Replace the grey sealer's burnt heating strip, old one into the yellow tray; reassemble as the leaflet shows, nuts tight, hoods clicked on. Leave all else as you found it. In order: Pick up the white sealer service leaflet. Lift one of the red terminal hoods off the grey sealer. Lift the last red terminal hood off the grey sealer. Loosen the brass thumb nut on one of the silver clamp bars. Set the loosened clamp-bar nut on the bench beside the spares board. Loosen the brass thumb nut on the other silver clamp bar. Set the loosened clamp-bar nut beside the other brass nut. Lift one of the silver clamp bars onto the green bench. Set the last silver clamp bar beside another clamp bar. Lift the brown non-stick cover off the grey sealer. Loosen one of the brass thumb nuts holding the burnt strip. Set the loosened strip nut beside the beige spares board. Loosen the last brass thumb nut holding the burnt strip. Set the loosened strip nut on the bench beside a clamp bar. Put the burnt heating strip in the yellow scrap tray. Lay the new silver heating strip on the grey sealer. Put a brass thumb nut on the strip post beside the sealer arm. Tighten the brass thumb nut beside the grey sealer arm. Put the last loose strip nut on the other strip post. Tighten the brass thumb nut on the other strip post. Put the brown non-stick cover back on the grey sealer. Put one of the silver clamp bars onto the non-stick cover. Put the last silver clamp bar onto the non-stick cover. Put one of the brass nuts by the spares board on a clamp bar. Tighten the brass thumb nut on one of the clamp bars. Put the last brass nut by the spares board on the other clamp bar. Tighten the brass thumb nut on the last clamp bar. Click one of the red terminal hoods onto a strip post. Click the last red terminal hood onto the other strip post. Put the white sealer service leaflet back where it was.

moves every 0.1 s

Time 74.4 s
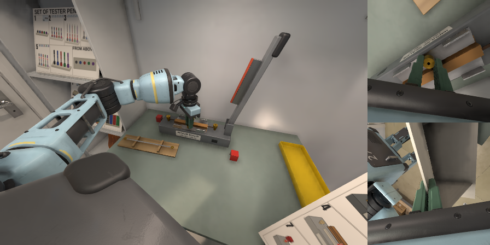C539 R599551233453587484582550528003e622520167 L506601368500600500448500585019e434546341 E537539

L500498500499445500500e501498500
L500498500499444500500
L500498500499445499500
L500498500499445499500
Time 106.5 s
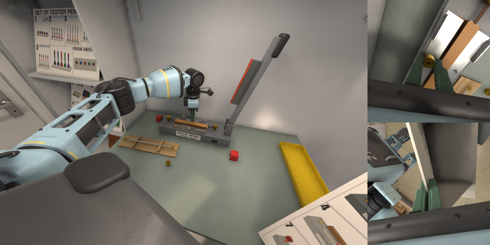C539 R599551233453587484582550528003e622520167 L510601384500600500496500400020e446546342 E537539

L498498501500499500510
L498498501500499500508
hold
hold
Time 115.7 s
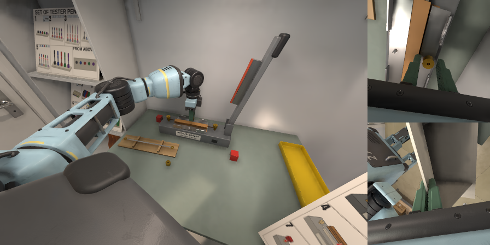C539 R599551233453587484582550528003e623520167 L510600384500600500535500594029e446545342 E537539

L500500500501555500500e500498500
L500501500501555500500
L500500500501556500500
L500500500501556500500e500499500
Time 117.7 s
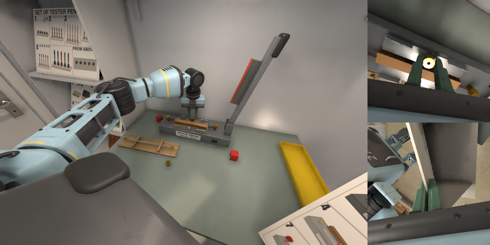C539 R599551233453587484582550528003e622520167 L510601384500600500600500500020e446546342 E537539

L498500501499444500500
L498500501499444500500
L498499501499445500500
L498499501499444501500e501498500
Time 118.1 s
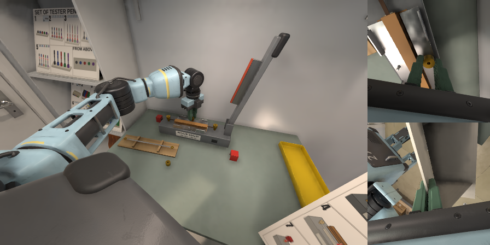C539 R599551233453587484582550528003e622520167 L510601384501600500568500573020e446546342 E537539

L499499501499444501500
L499499501499444500500
L499499501499444500500e500498500
L498499501499443500500
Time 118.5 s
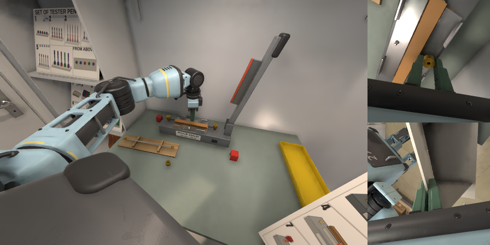C539 R599551233453587484582550528003e622520167 L510601384500600500492500600020e446545342 E537539

L499499501499443500500
L499499501499444500500
L499499501499444500500e501498500
L499499501499444500500
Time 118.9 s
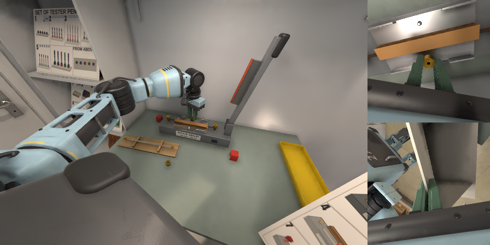C539 R599551233453587484582550528003e622520167 L510601384500600500421500561020e446546342 E537539

L499499501499444500500
L499499501499444499500e500498501
L499499501499444499500
L498498501499444500500
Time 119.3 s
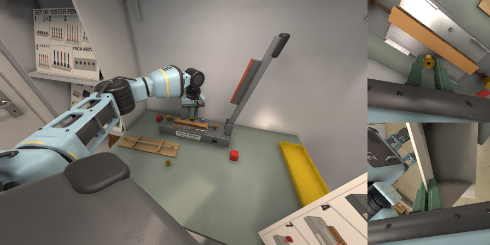C539 R599551233453587484582550528003e622520167 L510600384500600500401500483020e446545342 E537539

L498498501499444500500
L498498501500444500500e498498500
L499500501500444500500
L499500501499445500500
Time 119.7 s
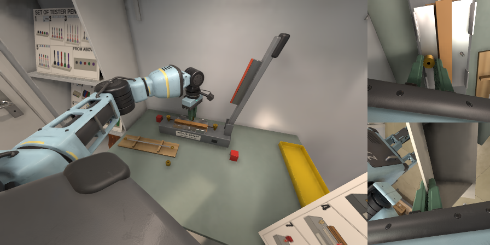C539 R599551233453587484582550528003e622520167 L510600384500600500447500415020e446545342 E537539

L499500501499449500500
L499500501500456500500e500497501
L499500501500474501500
L499499501500491501500
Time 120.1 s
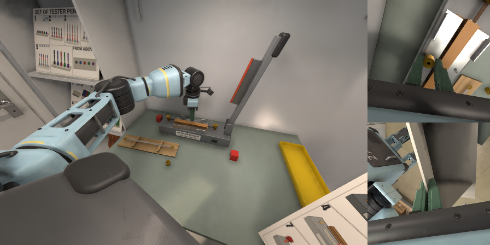C539 R599551233453587484582550528003e622520167 L510600384500600500496500400020e446545342 E537539

hold
L499500501
L499499500
L498493499501502500500
L496486497500506500500
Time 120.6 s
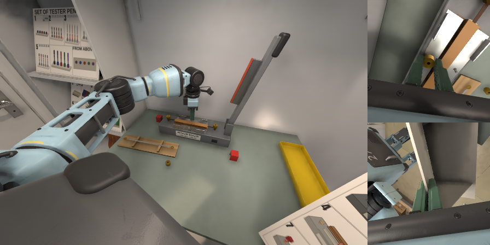C539 R599551233453587484582550528003e622520167 L510599384500600500495500400020e445544342 E537539

L489484488500519500500
L483487478500532500500
L479492473501542500500
L478496471500548500500e465498496
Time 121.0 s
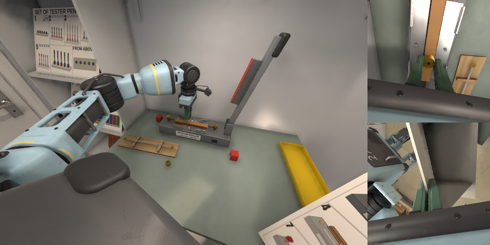C539 R599551233453587484582550528003e622520167 L504593376500600501455501411020e435543341 E537539

L477500470500551501500e467498495
L477502470500551501500e469500494
L477505470500551500500e469503493
L477506470500551500500e470503492
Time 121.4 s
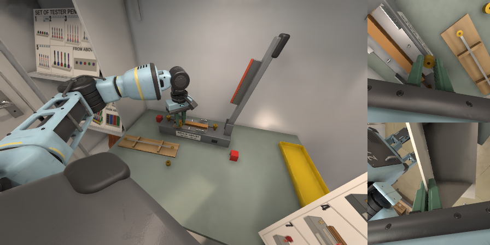C539 R599551233453587484582550528003e622520167 L494594363500600501406501467020e421543339 E537539

L477507471500551501500e471503491
L478507471500551501500e475503491
L478509471500550501500e475502490
L478511472500550500500
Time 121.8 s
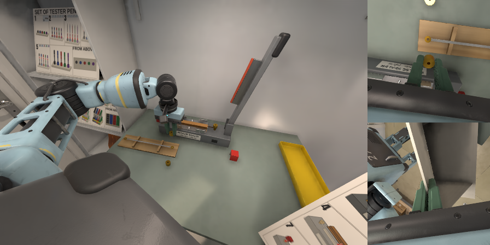C539 R599551233453587484582550528003e622520167 L484597350500600501409500542020e409544334 E537539

L478511473500550500500
L478513472501550500500
L479515473501550500500
L479517475501550501500
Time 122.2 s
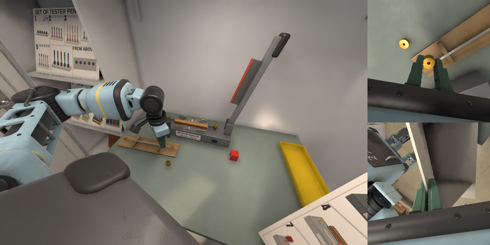C539 R599551233453587484582550528003e623520167 L475603338501600501463500593020e398546329 E537539

L481520477500548501500
L484523479500543501500
L489524486500529500500
L494522492500516500500
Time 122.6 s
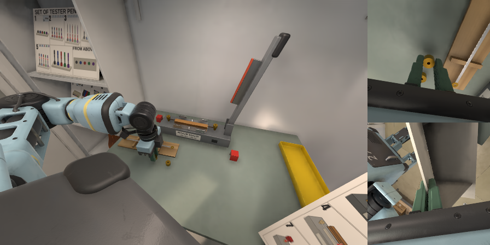C539 R599551233453587484582550528003e623520167 L468612330500600500523500597020e391548324 E537539

L498517497500507500500
L499511499
L500505500
L500504500
